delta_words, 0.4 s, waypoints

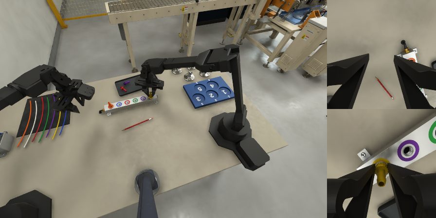R -74 612 524, 0 100 0, -98 0 22, 19. L -368 504 355, 1 100 1, 14 -1 99, 38. Camera 657, 0 82 57, 100 0 0

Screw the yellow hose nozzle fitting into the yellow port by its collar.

R up 1 cw 48 close 4 L down 1 tipaway 0
